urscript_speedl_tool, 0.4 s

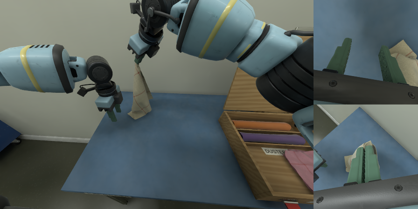R -75 149 436, -41 76 51, 62 -18 77, 2. L -182 347 319, 0 100 0, 8 0 100, 45. Base. Head 5 42. Camera 447, 0 67 74, 100 0 0

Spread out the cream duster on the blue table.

speedl(in_tool([-0.132, -0.040, 0.058, 0.05, -0.26, -0.10]), a=5) # right
rq_move(255) # right
speedl(in_tool([0.000, 0.000, 0.000, 0.00, 0.00, 0.00]), a=5) # left
rq_move(150) # left
set_base([0.000, 0.000, 0.000])
set_head([0.00, 0.00])
